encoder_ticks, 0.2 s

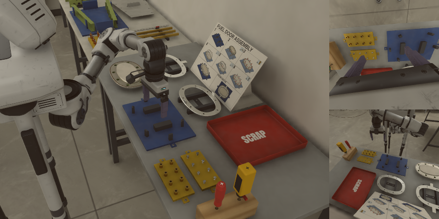R joints -48 109 56 124 55 105 85, 536 -112 1092, 0 0 -100, -15 99 0, 110. Torso joints 587. Base. Camera 190 -951 1788, 33 71 -62, 91 -41 1
1502,3286,2688,3456,2669,3240,3017,110,587,0,0,2048

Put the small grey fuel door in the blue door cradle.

1387,3271,2687,3484,2675,3236,3020,110,587,0,0,2048
